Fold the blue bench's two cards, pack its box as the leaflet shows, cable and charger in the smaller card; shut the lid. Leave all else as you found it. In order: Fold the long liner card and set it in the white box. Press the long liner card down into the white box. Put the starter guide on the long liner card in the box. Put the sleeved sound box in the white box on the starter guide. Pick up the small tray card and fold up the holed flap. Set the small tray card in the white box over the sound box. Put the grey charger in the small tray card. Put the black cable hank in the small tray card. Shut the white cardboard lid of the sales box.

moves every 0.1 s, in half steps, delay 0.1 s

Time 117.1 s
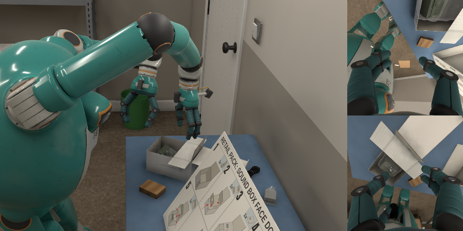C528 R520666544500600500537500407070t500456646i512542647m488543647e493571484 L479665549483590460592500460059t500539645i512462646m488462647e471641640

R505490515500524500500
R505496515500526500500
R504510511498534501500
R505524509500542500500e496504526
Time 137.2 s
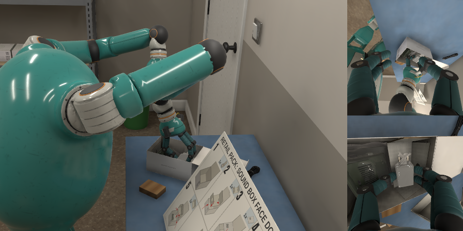C528 R519697547538591483583458463034t500474644i512525646m488525646e529594512 L495665592504590457600500508059t500539645i512462646m488462647e426638641

R495484503t500495501m500499500
R495470503t500494501e492474499
R496458501t500498501i500503501m500502501
R494450501t500501501m500503501
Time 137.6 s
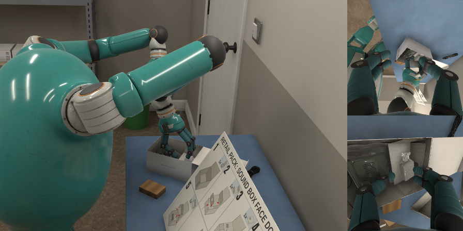C528 R518692548538591483583458463039t500469645i512525646m488525646e528590511 L495664592504590457600500508059t500539645i512462646m488462647e426638641

R491442504i500503501m500503500
R489440504
R491460502i500501500
R498486502i500501500m500501500
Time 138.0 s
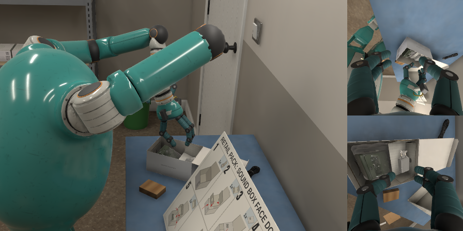C528 R516680548538591483583458463040t500470645i512528647m488528646e527583508 L495664592504590457600500508059t500539645i512462646m488462647e426638641

hold
hold
R533494500506502503500t500496500i500504500m500504500
R563486500509506506500t500494500i500506500m500506500
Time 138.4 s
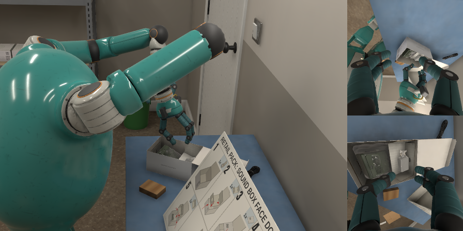C528 R518680549537591484583459462042t500470645i512529647m488529646e528583506 L495665592504590457600500508059t500539645i512462646m488462647e426638641

R582486499513508509500t500495500
R587488500513508509500e527498434
R599490503514510511500
R607494504518512514500 L500500500
